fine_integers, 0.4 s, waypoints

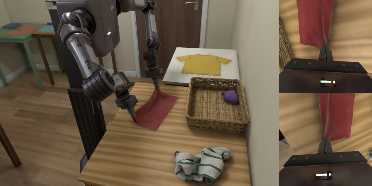R 242 -102 52, 29 8 -95, 94 -19 27, 2. L 303 196 53, 23 -19 -95, -95 18 -27, 2. Base. Camera 620 -1000 820, -29 79 -54, 95 30 -8
24189,-10221,5213,22909,19163,4209,195,30311,19644,5287,-19156,23678,-4577,195,0,0,0

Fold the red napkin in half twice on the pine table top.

21379,-9630,2525,22412,18854,4776,0,27474,20270,2527,-18691,23259,-5346,0,-3,-2,0
